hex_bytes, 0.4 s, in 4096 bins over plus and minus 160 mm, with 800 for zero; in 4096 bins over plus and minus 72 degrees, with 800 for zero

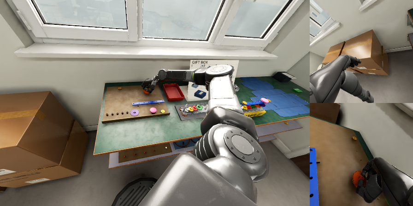R -7 535 616, -7 100 0, -84 -6 54, 2, tips 18 34 106, 18 58 108, 7 44 66, -10 40 59, -21 40 54. L -446 311 15, 0 100 0, 71 0 -70, 96, tips 15 12 123, 21 -106 124, 4 -106 125, -13 -107 122, -28 -104 102. Base. Head -46 41. Camera 558, 8 73 68, 99 -10 0

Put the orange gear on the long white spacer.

72C44E626800800800FFF80080080080080080080180E7D780180B7E07F981B7D17FF8067FE800800800000800800800800800800800800800800800800800800800800800800800800
